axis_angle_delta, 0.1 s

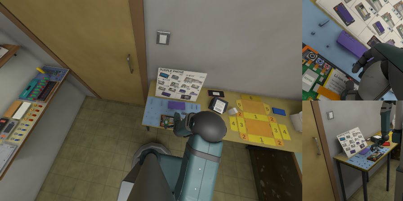R 91 478 32, 0 7 -100, 10 99 7, 10, tips 17 29 107, 18 65 108, 6 43 74. Base. Head 100 66. Camera -71 232 908, -7 40 -91, 98 18 0

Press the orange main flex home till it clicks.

position: -0.7 -0.5 0.1; rotation: -0.45 -0.08 0.89 1.1; gripper: 1.0; thumb: 0.0 -0.1 0.0; index: 0.0 -0.1 0.0; middle: 0.0 0.0 0.0
base: 0.0 0.0 0.0
head: -0.2 -0.1
